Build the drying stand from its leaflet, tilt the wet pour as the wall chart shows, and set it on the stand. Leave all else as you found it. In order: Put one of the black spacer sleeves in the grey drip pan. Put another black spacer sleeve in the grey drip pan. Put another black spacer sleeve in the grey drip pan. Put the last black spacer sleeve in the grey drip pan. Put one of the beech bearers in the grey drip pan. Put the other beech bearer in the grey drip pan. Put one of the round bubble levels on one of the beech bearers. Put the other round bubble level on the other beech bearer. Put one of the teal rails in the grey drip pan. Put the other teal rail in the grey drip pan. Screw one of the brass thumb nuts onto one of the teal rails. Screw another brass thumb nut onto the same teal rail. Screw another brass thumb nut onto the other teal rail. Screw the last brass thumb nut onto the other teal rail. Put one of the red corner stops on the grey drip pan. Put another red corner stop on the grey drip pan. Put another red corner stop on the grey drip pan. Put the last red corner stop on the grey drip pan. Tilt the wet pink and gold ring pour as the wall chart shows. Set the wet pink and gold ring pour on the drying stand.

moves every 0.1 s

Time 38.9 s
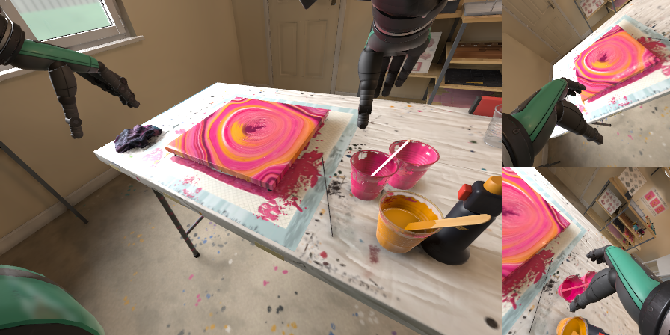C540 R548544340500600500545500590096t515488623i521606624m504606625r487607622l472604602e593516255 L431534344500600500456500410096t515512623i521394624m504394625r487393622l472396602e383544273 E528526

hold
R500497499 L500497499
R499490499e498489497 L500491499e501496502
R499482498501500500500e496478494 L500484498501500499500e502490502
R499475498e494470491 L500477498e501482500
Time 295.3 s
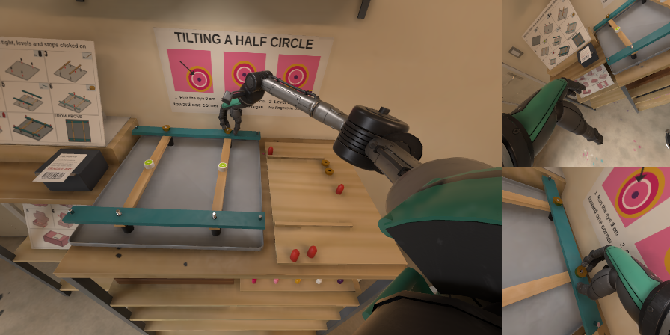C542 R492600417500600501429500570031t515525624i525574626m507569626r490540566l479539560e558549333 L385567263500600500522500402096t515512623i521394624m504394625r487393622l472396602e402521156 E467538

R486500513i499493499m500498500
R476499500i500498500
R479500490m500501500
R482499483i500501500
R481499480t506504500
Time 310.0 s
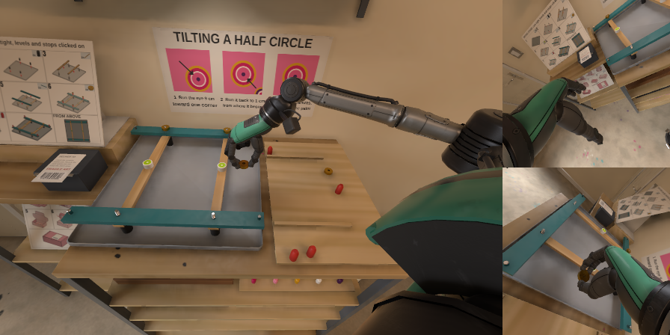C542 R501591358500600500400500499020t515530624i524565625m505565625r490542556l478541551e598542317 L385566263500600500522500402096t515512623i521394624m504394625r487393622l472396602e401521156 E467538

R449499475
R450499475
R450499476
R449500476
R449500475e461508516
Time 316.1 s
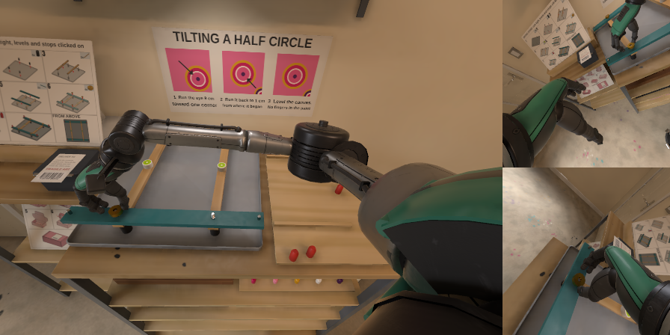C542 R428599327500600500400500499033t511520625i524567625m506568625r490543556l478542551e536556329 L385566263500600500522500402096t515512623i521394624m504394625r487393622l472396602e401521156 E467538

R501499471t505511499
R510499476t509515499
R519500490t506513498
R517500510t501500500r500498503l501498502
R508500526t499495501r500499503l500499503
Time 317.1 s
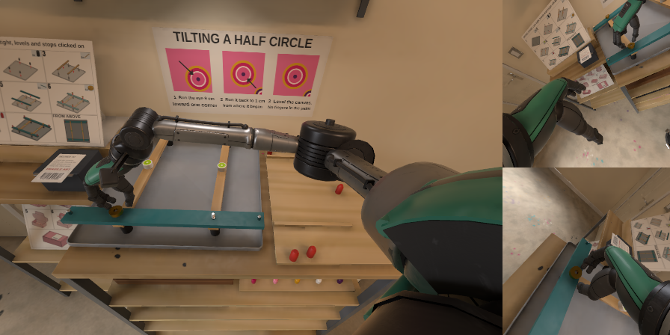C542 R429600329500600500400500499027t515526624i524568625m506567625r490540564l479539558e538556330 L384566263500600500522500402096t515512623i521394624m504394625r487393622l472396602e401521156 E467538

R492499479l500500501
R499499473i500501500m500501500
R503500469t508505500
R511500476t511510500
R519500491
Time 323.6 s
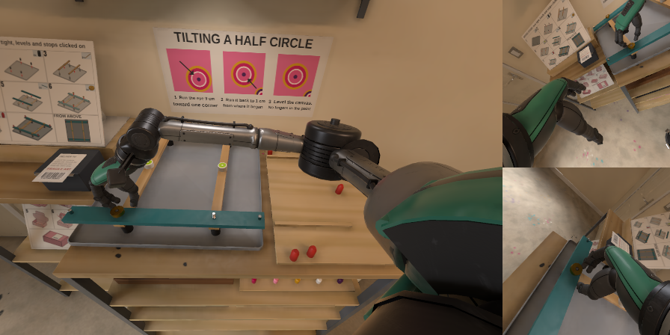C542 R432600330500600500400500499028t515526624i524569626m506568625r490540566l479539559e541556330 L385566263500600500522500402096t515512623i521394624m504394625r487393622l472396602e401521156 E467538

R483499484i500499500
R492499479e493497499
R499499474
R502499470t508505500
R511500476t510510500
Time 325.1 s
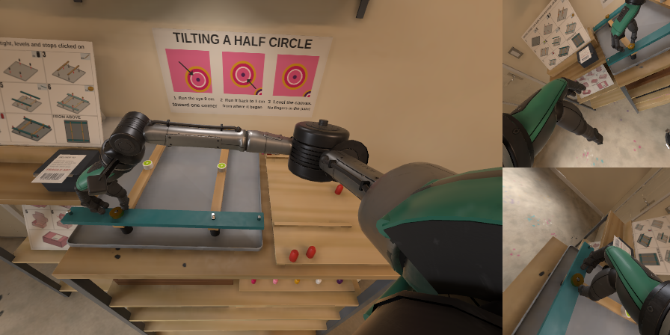C542 R428600326500600501400500499033t508520625i524568626m506568626r490540566l479539559e537556330 L384567263500600500522500402096t515512623i521394624m504394625r487393622l472396602e401521156 E467538

R502500470t508506500e501499501
R511499477t510511499
R519500491t504506499
R516500510t500501500
R507500526
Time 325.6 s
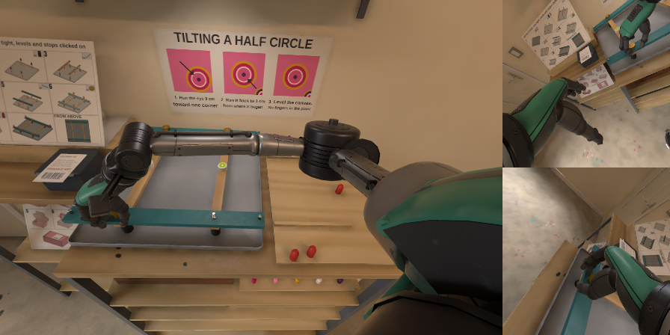C542 R434600319500600501400500499027t517527624i524568626m506568626r490540566l479539559e542556331 L385567263500600500522500402096t515512623i521394624m504394625r487393622l472396602e401521157 E467538

R501500535t498499501
R499501536t499499500m499495498
R490500519m499494498
R481500498i498494499m500499500
R483499484i499499499
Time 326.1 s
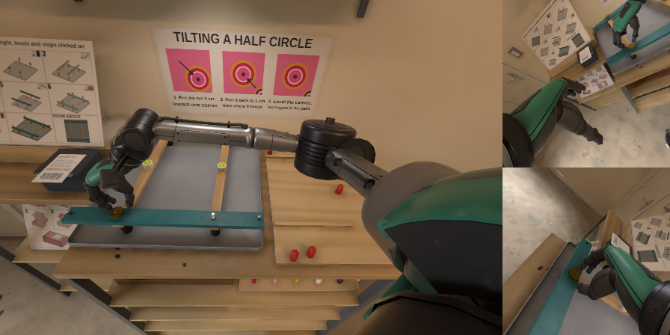C542 R429600329500600500400500499028t515525624i524568626m506567625r490540566l479539559e538555330 L384566263500600500522500402096t515512623i521394624m504394625r487393622l472396602e401521156 E467538

R493500478
R499500473
R502500470t508506500e501499501
R510499477t510511500
R519499491t505507499
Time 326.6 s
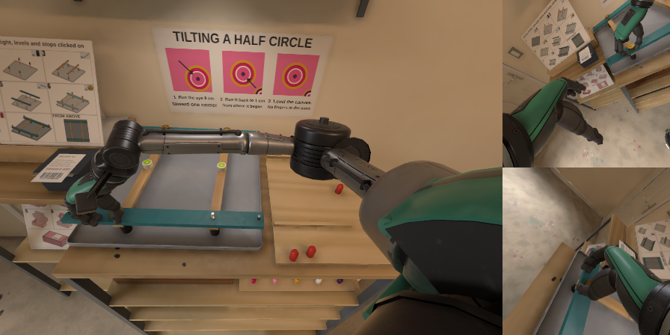C542 R430600318500600501400500499028t516525625i523568625m506568626r490540566l479539559e538555330 L385566263500600500522500402096t515512623i521394624m504394625r487393622l472396602e401521156 E467538

R517500510t500501500
R508500526t498499500
R501500534t498498500
R499501536
R490501521i499497500m499493498
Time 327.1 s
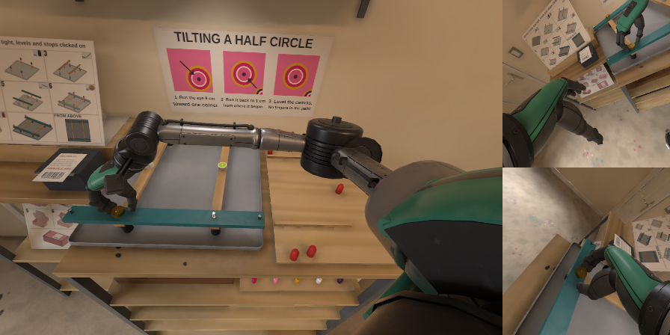C542 R434600329500600500400500499031t515526624i524573626m507569626r490540566l479539559e543555331 L385566263500600500522500402096t515512623i521394624m504394625r487393622l472396602e401521157 E467538

R480500499i499494500m500498499
R483499483i500499500m500500499
R493499478m500501500
R499499473
R500499470t508505500e499499500
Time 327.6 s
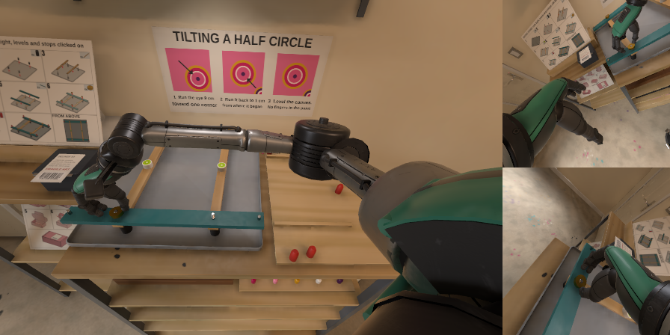C542 R428600325500600501400500499034t507519624i523568625m506568625r490540566l479539559e537555330 L385566263500600500522500402096t515512623i521394624m504394625r487393622l472396602e401521156 E467538

R499499477t512510500
hold
Rt500502500
Rt498499500
hold
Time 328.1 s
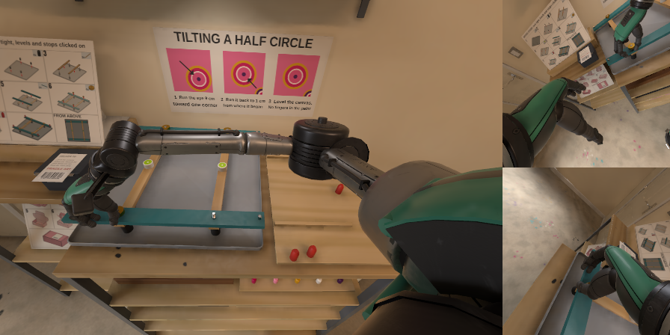C542 R428600318500600500400500499027t517527624i523568625m506568625r490540566l479539559e537555330 L385566263500600500522500402096t515512623i521394624m504394625r487393622l472396602e401521156 E467538

hold
R512500497
R521500498
R518500511
R507499526
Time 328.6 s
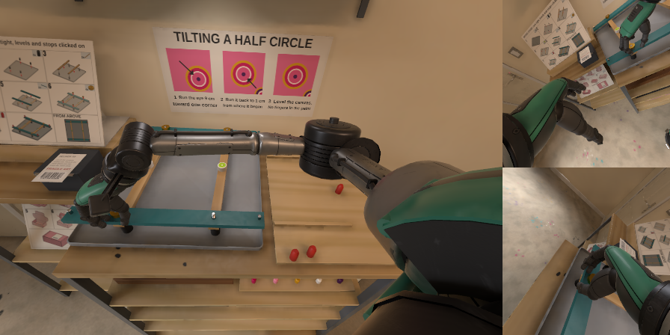C542 R434600319499600500400499499028t516525624i523568625m507569625r490540566l479539559e542555331 L385566263500600500522500402096t515512623i521394624m504394625r487393622l472396602e401521156 E467538

R501500534
R499501537
R496501520m499493499
R492500499i499494499m500498500
R493499484i500498500m500501500
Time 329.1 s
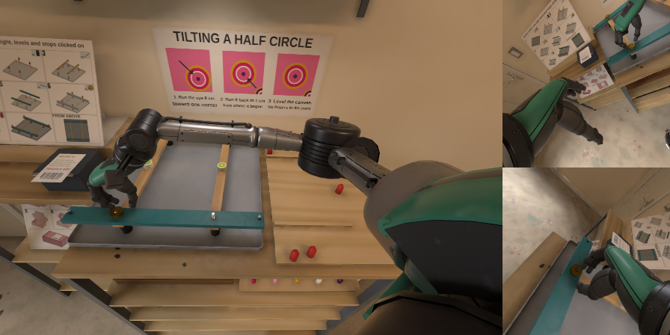C542 R432600329500600500400500499028t515525624i524568625m506567625r490540566l479539559e541555330 L385566263500600500522500402096t515512623i521394624m504394625r487393622l472396602e401521156 E467538

R498499480m500501500
R501499486
R501500495i500501500
hold
Rt500503500i500497500m500497500
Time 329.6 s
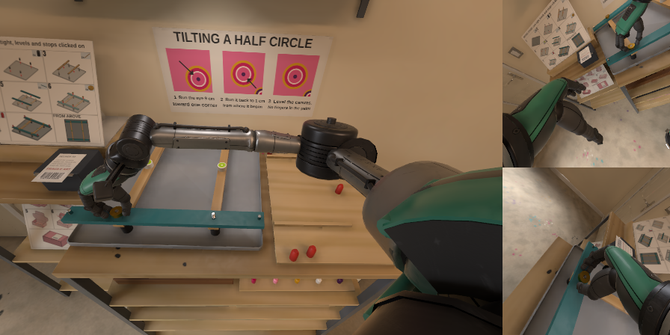C542 R432600324500600500400500499028t515525624i524568625m506568625r490540566l479539559e540555331 L385566263500600500522500402096t515512623i521394624m504394625r487393622l472396602e401521156 E467538

Rt500505500i500495500m500495500
Ri500495500m500495500
Rt499500500i500495500m500500499
Ri500494500
Rt500510497i499496498m500494498
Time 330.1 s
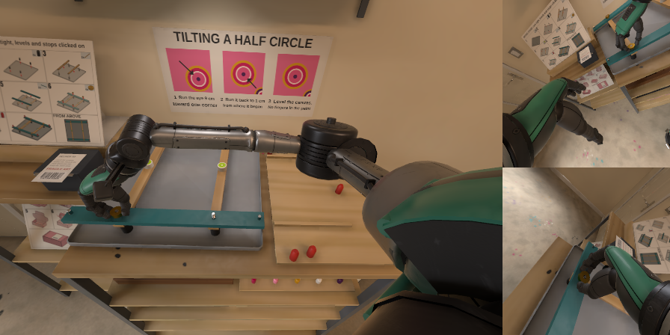C542 R432600324500600500400500499023t515527625i524563626m506566625r490540566l479539559e540555331 L385566263500600500522500402096t515512623i521394624m504394625r487393622l472396602e401521156 E467538

Rt502525492i498491496m500487496r500500497l500500498
Rt503531489i498488495m499485495
Rt503529489r500500497l501500497
Ri498488496m499485494r500500497
Rl501500498
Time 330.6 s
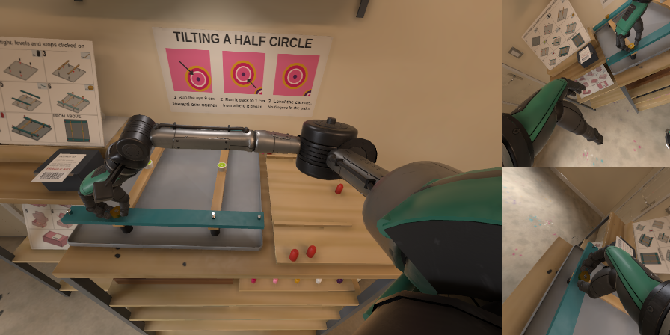C542 R432600324500600500400500499018t516530624i524561625m506565625r490540562l479539556e540555331 L385566263500600500522500402096t515512623i521394624m504394625r487393622l472396602e401521156 E467538

Rr500500497l500500498
Rt503531487i497486495m500483493l500500498
R500499501500502500500t504536483i497483493m500480491r500501497l500500498
R500499501500509500500t504538482i497482493l500501498
R500500501500517500500r500501498l500501498e500497501
R500500500500521500500t502531487i497487495m498482493r500501498l500501498
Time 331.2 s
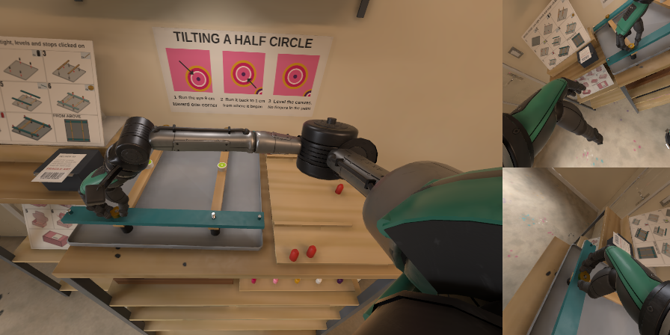C542 R432600324500600500401500511017t515530624i525560625m508565625r490541558l479540552e541555331 L385566263500600500522500402096t515512623i521394624m504394625r487393622l472396602e401521156 E467538

R500499501500521500500t503527489i497490496m497484493
R500500501500521500500t506531487i497488496m497482492r499501499l500501499
R500500502500520500500t508534484i497486494m498480490r499501499
R501500502500519499500t509538481i497484493m499478489
R501500502500518499500r500501499
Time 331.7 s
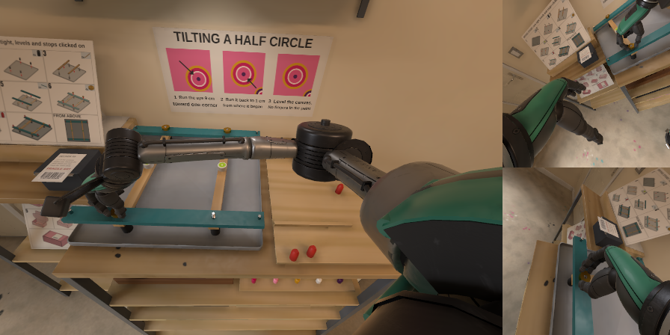C542 R431600324499600500410499543017t513531624i525559625m505566625r490542556l478541551e538556330 L385566263500600500522500402096t515512623i521394624m504394625r487393622l472396602e401521156 E467538

R501499502500517500500
R501499501500516500500t507537482
R500499501501511499500
hold
R501499501500501500500
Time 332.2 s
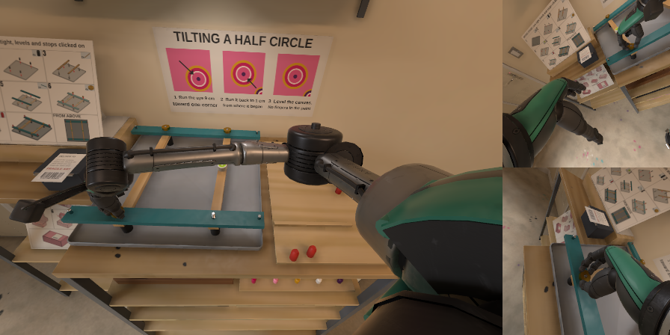C542 R431600324500600501423500564015t512532624i526559624m502565625r490543556l478542551e534557329 L385566263500600500522500402096t515512623i521394624m504394625r487393622l472396602e401521156 E467538

Rt510536482i494484493
hold
hold
R501500500500500500500
hold
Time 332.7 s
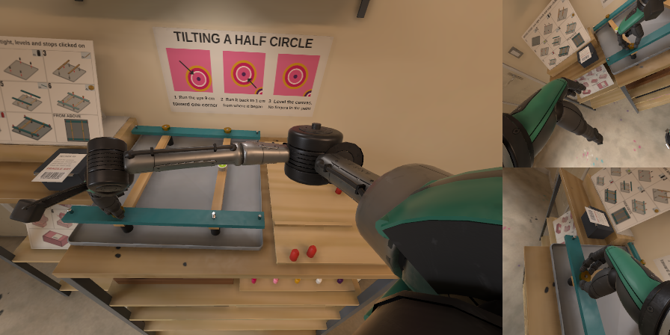C542 R431600324499600500423499563016t512532624i524561625m501565625r490543556l478542551e535557329 L385566263500600500522500402096t515512623i521394624m504394625r487393622l472396602e401521156 E467538

hold
hold
Rt511536482i497482492m504478489
R500500500500500500500
hold
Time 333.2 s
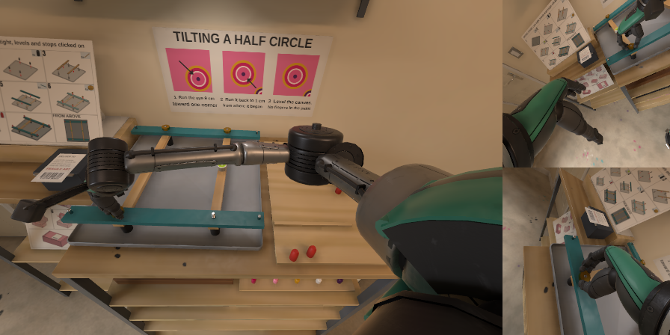C542 R431600324499600500422499563017t514531624i525560624m509567625r490543556l478542551e535557329 L385566263500600500522500402096t515512623i521394624m504394625r487393622l472396602e401521156 E467538

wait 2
Rt507525490i497489496m497485494
Rt502506498i499497499m499496499
Rt500499500i500501500m500501500
Rt500499500i500502500
Rt500499500i500502500m501501500
Rt501498500i500502500m500501500
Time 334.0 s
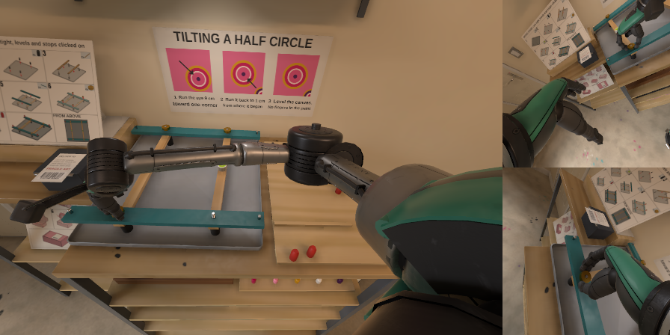C542 R431600324499600500422499563022t513529624i525562624m510569626r490543556l478542551e534557329 L385566263500600500522500402096t515512623i521394624m504394625r487393622l472396602e401521156 E467538

Rt501492500i500507500m500506499r500499502l500499501
Rt501493500i500509500m499506499r500497503l501497503
Rt501496501i499507501m497503500r500498506l501498505
Rt501500500i499502501m497498500r500499504
R501495500t501497500i499503500m498500500l500500502
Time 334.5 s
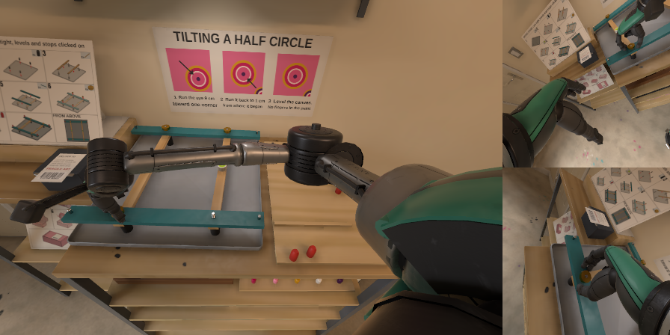C542 R431600324499600500422499563035t515522624i524571625m507573625r490540561l479539556e534557329 L385566263500600500522500402096t515512623i521394624m504394625r487393622l472396602e401521156 E467538

R502483501500501499500i500503500r500500502l500500502
R507474504m500501500
R521473510500499500500r500500502
R537480515500497500500r500500502l501500502
R546489519500494500500r500500502e550492507
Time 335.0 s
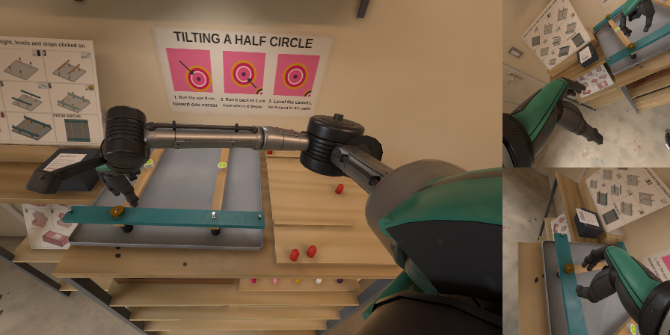C542 R442589328499600501421499561040t515519624i524574625m507574625r490540564l479539558e543554331 L385566263500600500522500402096t515512623i521394624m504394625r487393622l472396602e401521156 E467538

R550497520500492499500r500500502l500500502e556492503
R551500520500491499500l500500501e558492498
R551500520499492499500
R550500520499492500500
R550500520500492500500
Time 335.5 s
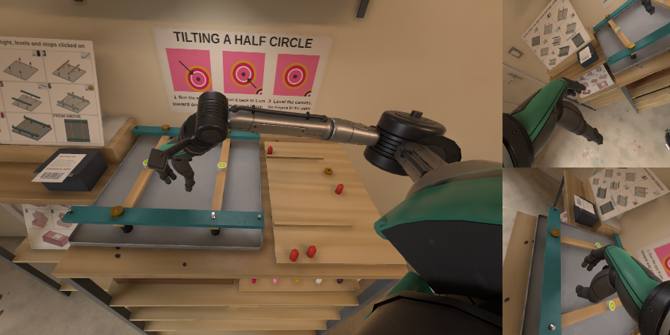C542 R468589339500600501413499549040t515519624i524574625m507574625r490540566l479539559e572549329 L385566263500600500522500402096t515512623i521394624m504394625r487393622l472396602e401521156 E467538

R550500521500491499500
R550500521499491499500
R550499520499492500500
R550499520500492500500
R550500520500492500500
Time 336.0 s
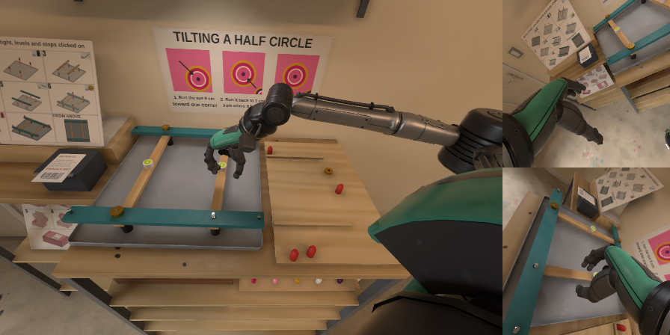C542 R495589350500600501406500535040t515519624i524574625m507574625r490540566l479539559e597542318 L385566263500600500522500402096t515512623i521394624m504394625r487393622l472396602e401521156 E467538

R550500521500492499500
R550500521500491499500
R550500521499491500500
R550500521499492500500
R550499520500492500500
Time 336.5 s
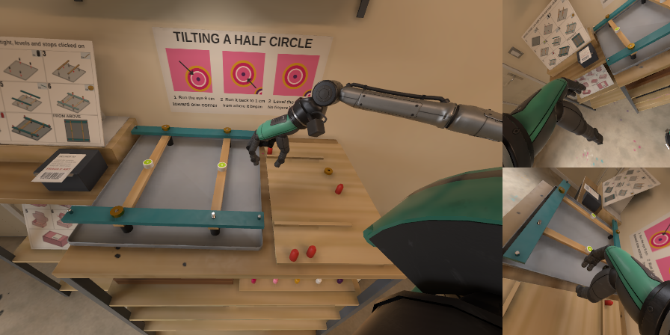C542 R521589361500600500402500521040t515519624i524574625m507574625r490540566l479539559e609534306 L385566263500600500522500402096t515512623i521394624m504394625r487393622l472396602e401521156 E467538

R550500520500491499500
R550500520500491499500
R550500520500491499500
R550500520500491500500
R550500520500492500500
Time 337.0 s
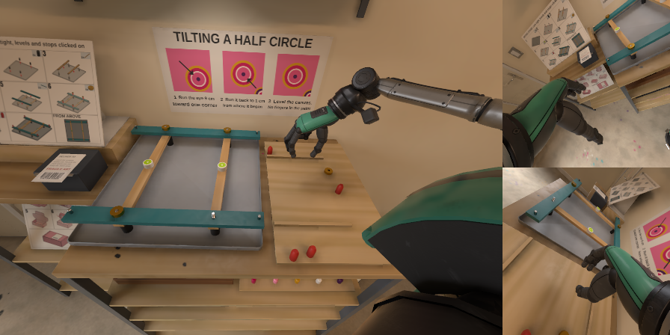C542 R547589371499600501400499505040t515519624i524574625m507574625r490540566l479539559e612530301 L385566263500600500522500402096t515512623i521394624m504394625r487393622l472396602e401521156 E467538

R550500520500492499500
R550501520500491499500
R548503520500492499500
R542510518500494499500
R533517514500496499500
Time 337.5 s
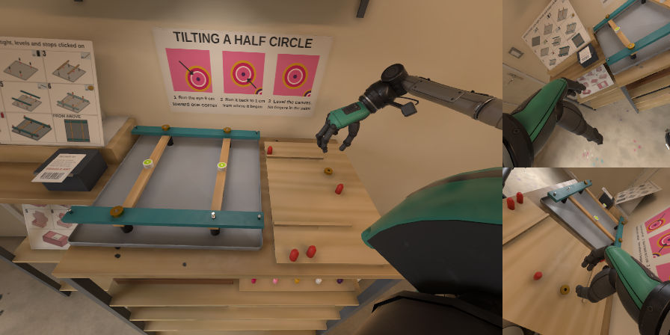C542 R572592381500600501400500492040t515519624i524574625m507574625r490540566l479539559e609533305 L385566263500600500522500402096t515512623i521394624m504394625r487393622l472396602e401521156 E467538

R519524508
R507527503
R501523500
R500515500
R500507500
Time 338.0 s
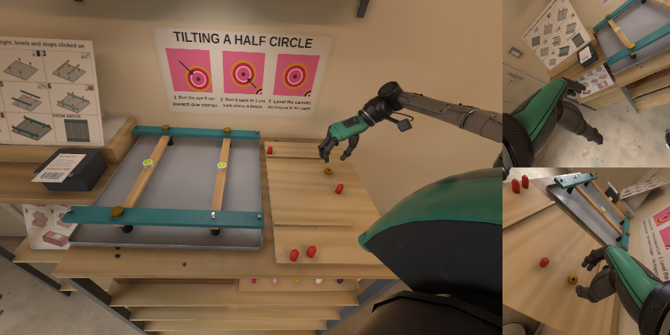C542 R575603383500600501400500491040t515519624i524574625m507574625r490540566l479539559e607537308 L385566263500600500522500402096t515512623i521394624m504394625r487393622l472396602e401521156 E467538

hold
R500500500
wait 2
R500510499
R499521499499499500500
R499525499
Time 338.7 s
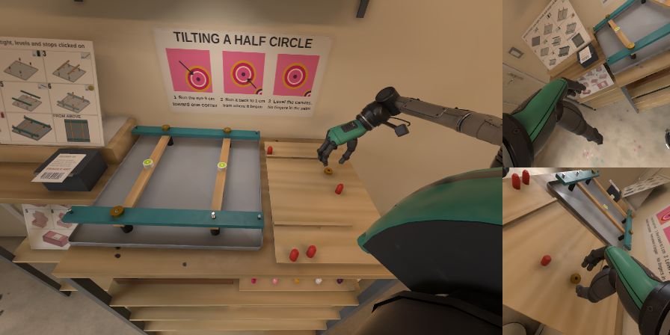C542 R575607382500600500400500491040t515519624i524574625m507574625r490540566l479539559e606538309 L385566263500600500522500402096t515512623i521394624m504394625r487393622l472396602e401521156 E467538

R499523500
R500518500
R500513499
R501506500
hold
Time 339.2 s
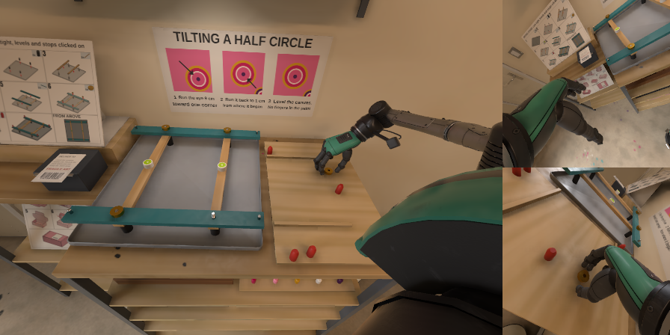C542 R575616382500600500400500490040t515519624i524574625m507574625r490540566l479539559e604541310 L385566263500600500522500402096t515512623i521394624m504394625r487393622l472396602e401521156 E467538

hold
Rt500502500i500497500m500497500
Rt500508500i500492500m500492500
Rt500506500i500494500m500495500
Rt500505499i499498499l500500499
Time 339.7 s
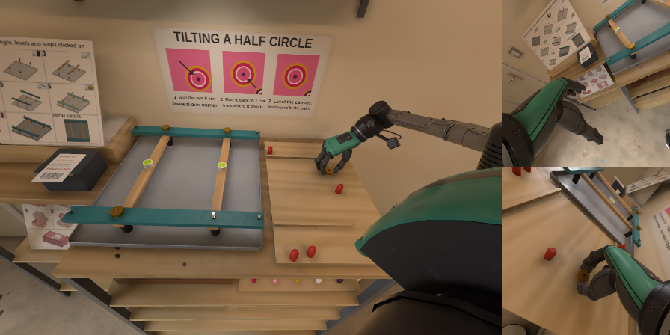C542 R575616382500600500400500490028t515526624i524568625m507568625r490540566l479539559e604541310 L385566263500600500522500402096t515512623i521394624m504394625r487393622l472396602e401521156 E467538

Rt500500501i500498500m500498500l501500500
Rt500502500i500496500m500495500
Rt500503500i500497500l500500501
Rt500505500i500496500m500496500
Rt500506499i500498500m500498499l500500499
Rt501511497i499496499m499496498r500500497l501500497
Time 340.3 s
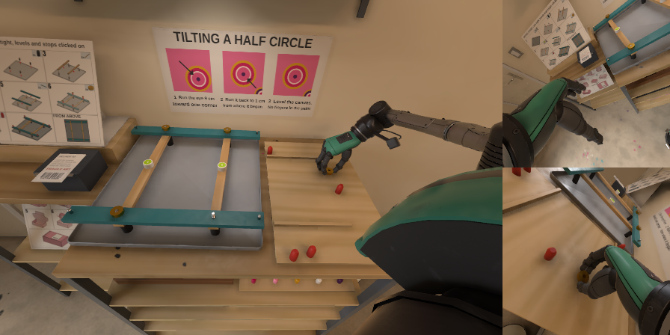C542 R575616382500600500400500490023t515527625i524565626m507565625r490540566l479539559e604541310 L385566263500600500522500402096t515512623i521394624m504394625r487393622l472396602e401521156 E467538

Rt501516495i499494498m499494497
Rt501514496r500500497l501500497
Rt501515496i499491498m500492497r500500497l501500497
hold
Rm500492497r500500497l500500498
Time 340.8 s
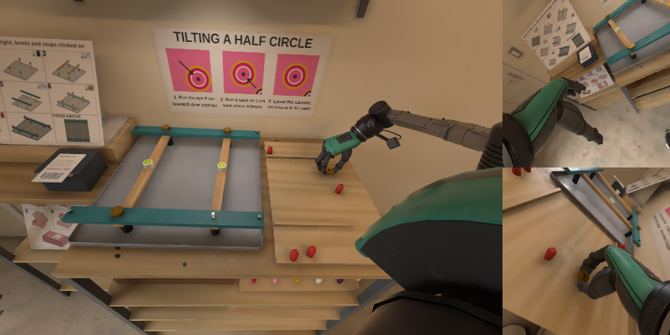C542 R575616382500600500400500490021t516529624i524565626m506564625r490540561l480539555e604541310 L385566263500600500522500402096t515512623i521394624m504394625r487393622l472396602e401521156 E467538

R500498500
R500487500r500501497l500501498
R499473500
R499459499501498500500
R496452497500496500500t500515496r499501498l500501499
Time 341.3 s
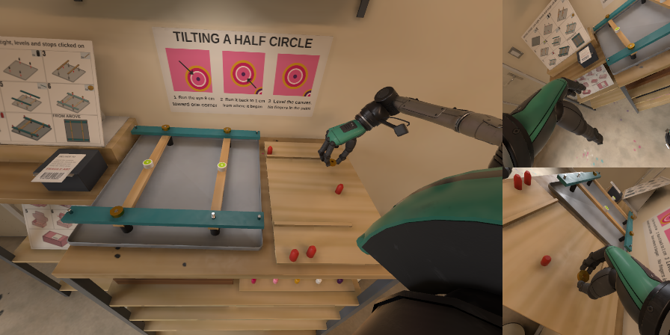C542 R574603382500600501401500488021t516529624i524564626m506564625r490541558l479540552e606538308 L385566263500600500522500402096t515512623i521394624m504394625r487393622l472396602e401521156 E467538

R486455490500494500500
R473465482500493500500
R463480475500493500500r500502499l500501499
R457492472499493500500
R454499470499492501500
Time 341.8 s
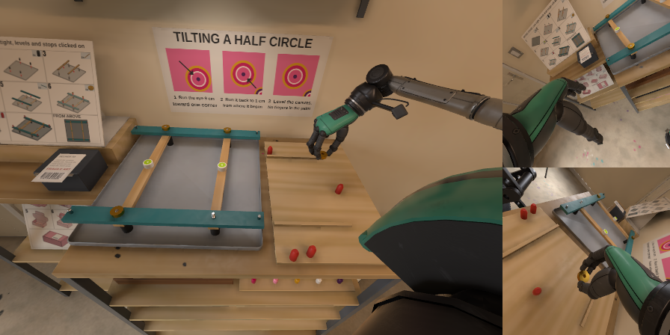C542 R558591371501600501403501476021t515529624i524564626m506564625r490543556l478542551e610532304 L385566263500600500522500402096t515512623i521394624m504394625r487393622l472396602e401521156 E467538

R454500470499492501500
R455501470500493501500
R455500471500493501500
R454499471500492501500
R454500471500492501500
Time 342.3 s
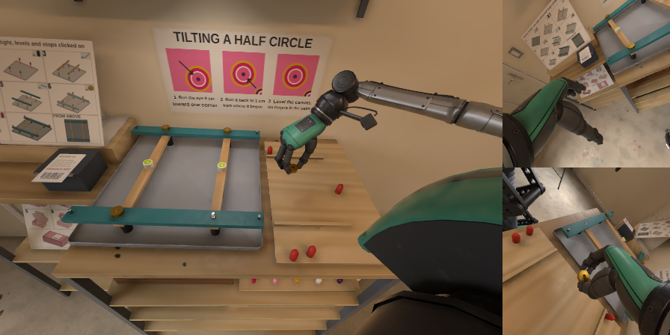C542 R533591356500600501407500463021t515529624i524564626m506564625r490543556l478542551e609533305 L385566263500600500522500402096t515512623i521394624m504394625r487393622l472396602e401521156 E467538

R454500470499493500500
R454500470499493500500
R454499470500493501500
R455499470500493501500
R455499471500492501500e478513520
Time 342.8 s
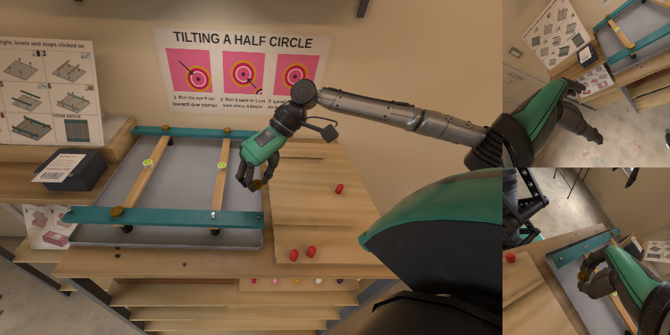C542 R509591340500600500413500451021t515529624i524564626m506564625r490543556l478542551e603540312 L385566263500600500522500402096t515512623i521394624m504394625r487393622l472396602e401521156 E467538

R455500471500492501500
R457500472500493500500
R461501474500495500500
R467502479500497501500
R474505483
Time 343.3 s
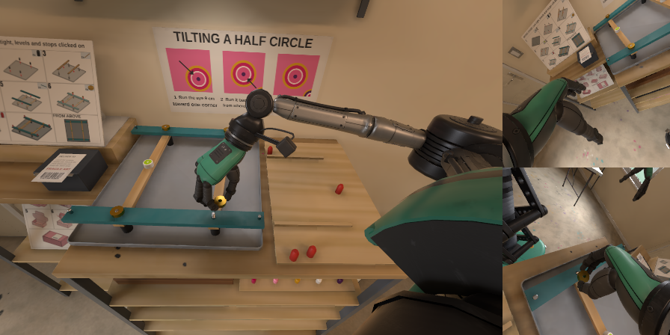C542 R489592327500600500418500443021t515529624i524564626m506564625r490543556l478542551e589547322 L385566263500600500522500402096t515512623i521394624m504394625r487393622l472396602e401521156 E467538

R485509489
R494512495
R499509499
hold
hold
hold
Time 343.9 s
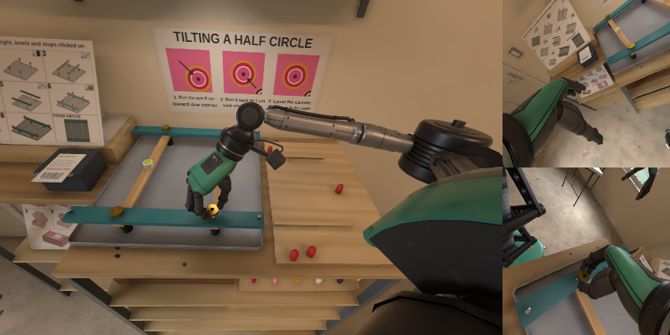C542 R486596325499600500418500443021t515529624i524564626m506564625r490543556l478542551e586550323 L385566263500600500522500402096t515512623i521394624m504394625r487393622l472396602e401521156 E467538

Ri498491497m500493498
hold
hold
R500501500
R500503500
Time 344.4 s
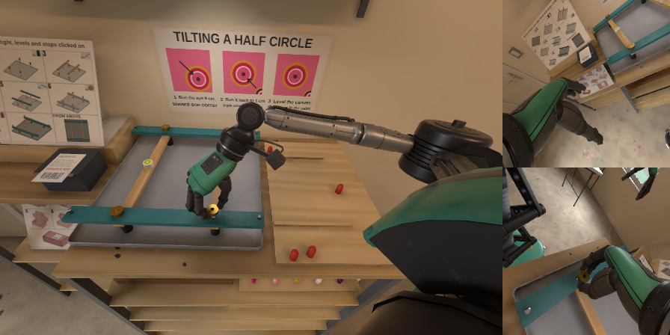C542 R486596325499600500418500443021t515528624i524564625m506564625r490543556l478542551e586550323 L385566263500600500522500402096t515512623i521394624m504394625r487393622l472396602e401521156 E467538

R500504501
R500503501
R500502501
R499501500
R499501499
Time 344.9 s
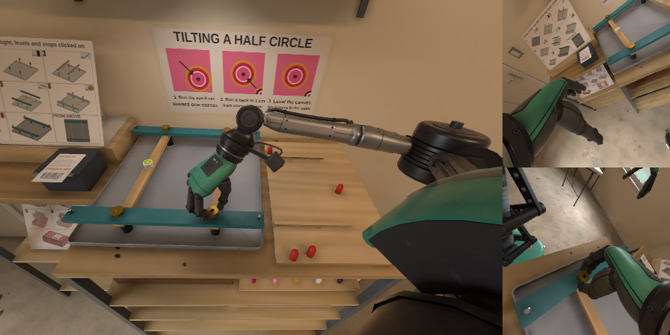C542 R486597325499600500418500443021t515528624i524564625m506564625r490543556l478542551e586550323 L385566263500600500522500402096t515512623i521394624m504394625r487393622l472396602e401521156 E467538

R500501499
R501501499
R501501499
hold
R501501501
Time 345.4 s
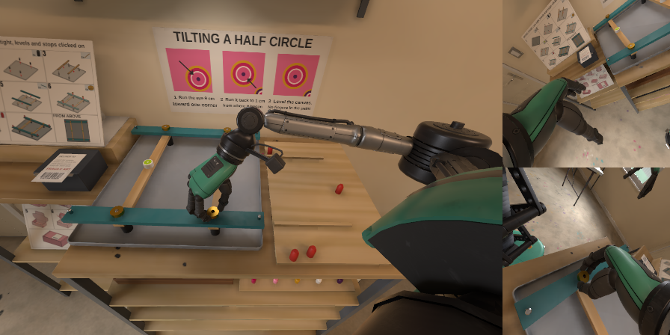C542 R486598325499600500418500443021t515528624i524564625m506564625r490543556l478542551e586550323 L385566263500600500522500402096t515512623i521394624m504394625r487393622l472396602e401521156 E467538

hold
R500501500
hold
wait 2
R499501500
R499502500t501517495
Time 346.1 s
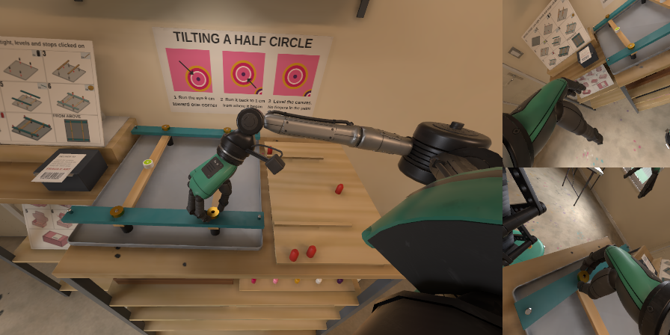C542 R486598325499600500418500443021t515528624i524564625m506564625r490543556l478542551e586551323 L385566263500600500522500402096t515512623i521394624m504394625r487393622l472396602e401521156 E467538

R500502500
R500502499t501513497i499493498m500495498
Rt500504499i500498499m500498499
Rt500499500i500501500m500501500
Rt500499500i500502500m500502500
Rt500499500i500502500m500502500
